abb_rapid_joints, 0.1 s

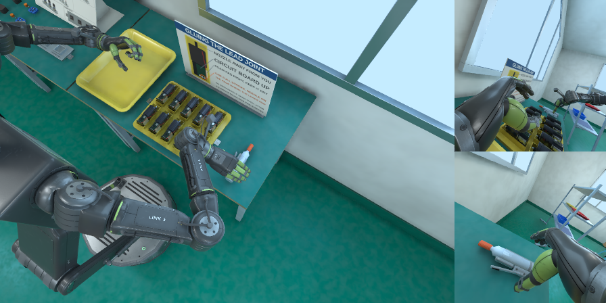R joints 50 65 -68 117 25 -115 135, 417 -435 863, 21 -24 -95, 0 -97 25, 96, tips 15 -12 123, 21 106 124, 4 106 125, -12 107 122, -27 101 104. L joints 83 43 -113 73 27 60 112, 506 84 992, -41 -87 -26, -73 49 -48, 49, tips 15 -15 124, 24 -79 125, 6 -78 125, -10 -40 66, -21 -39 60. Torso joints 392. Base. Camera 145 -580 1797, 30 20 -93, 55 -84 0
T_ROB_R: MoveAbsJ [49.7,64.9,-68.3,117.2,24.8,-115.1,134.9], vmax, fine, tool0;
T_ROB_R: g_MoveTo 96.0;
T_ROB_R: Set_thumb [14.9,-12.0,122.8];
T_ROB_R: Set_index [21.2,105.7,124.2];
T_ROB_R: Set_middle [3.9,106.3,125.4];
T_ROB_R: Set_ring [-12.5,107.1,121.8];
T_ROB_R: Set_little [-27.5,101.3,103.9];
T_ROB_L: MoveAbsJ [83.3,42.8,-112.5,73.4,27.0,60.2,111.9], vmax, fine, tool0;
T_ROB_L: g_MoveTo 48.6;
T_ROB_L: Set_thumb [15.0,-14.9,124.3];
T_ROB_L: Set_index [23.9,-78.5,125.3];
T_ROB_L: Set_middle [6.3,-78.5,125.3];
T_ROB_L: Set_ring [-10.3,-40.5,65.7];
T_ROB_L: Set_little [-21.3,-39.2,59.5];
Set_torso [392.5];
Set_base [0.0,0.0,0.0];

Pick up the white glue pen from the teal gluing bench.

T_ROB_R: MoveAbsJ [49.4,64.8,-68.5,117.0,24.5,-114.8,135.1], vmax, fine, tool0;
T_ROB_R: Set_thumb [14.9,-4.5,123.8];
T_ROB_R: Set_index [21.2,99.3,124.7];
T_ROB_R: Set_middle [3.9,101.9,125.4];
T_ROB_R: Set_ring [-12.5,102.1,121.8];
T_ROB_R: Set_little [-27.8,98.3,104.9];
T_ROB_L: g_MoveTo 48.7;
T_ROB_L: Set_thumb [15.3,-15.0,124.3];
T_ROB_L: Set_index [23.9,-78.7,125.3];
T_ROB_L: Set_middle [6.3,-78.0,125.3];
T_ROB_L: Set_ring [-10.3,-40.4,65.5];
T_ROB_L: Set_little [-21.6,-39.3,58.9];
